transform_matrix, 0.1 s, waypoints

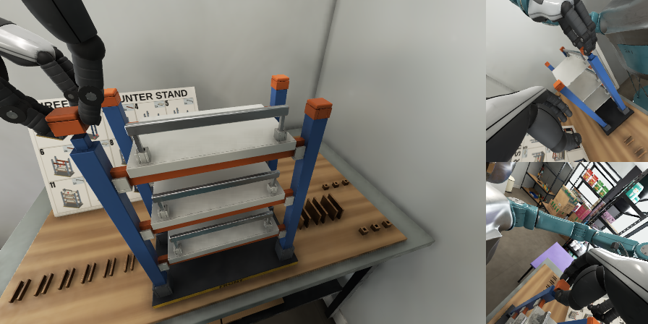R 383 77 1211, 1 3 -100, -4 100 3, 16, tips 15 31 124, 21 62 125, 4 63 125. L 521 160 1154, -1 -2 -100, 2 100 -2, 34, tips 15 -22 124, 21 -71 125, 4 -71 125. Base. Head -16 38. Camera 191 -24 1280, 76 -22 -61, -27 -96 0
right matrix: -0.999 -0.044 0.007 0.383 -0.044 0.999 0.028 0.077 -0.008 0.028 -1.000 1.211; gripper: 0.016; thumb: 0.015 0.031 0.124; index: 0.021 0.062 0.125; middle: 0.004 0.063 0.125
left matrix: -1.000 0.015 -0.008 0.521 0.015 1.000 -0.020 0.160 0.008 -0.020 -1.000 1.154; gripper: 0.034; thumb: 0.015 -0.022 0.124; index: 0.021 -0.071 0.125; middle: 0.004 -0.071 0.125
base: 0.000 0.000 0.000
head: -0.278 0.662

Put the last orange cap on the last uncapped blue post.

right matrix: -0.999 -0.039 0.005 0.383 -0.039 0.999 0.025 0.077 -0.006 0.025 -1.000 1.211; gripper: 0.001; thumb: 0.017 0.047 0.119; index: 0.021 0.052 0.122; middle: 0.004 0.056 0.123
left matrix: -1.000 0.010 -0.009 0.521 0.010 1.000 -0.012 0.160 0.009 -0.012 -1.000 1.155; gripper: 0.035; index: 0.021 -0.072 0.125
base: 0.001 0.000 0.000
head: -0.271 0.665
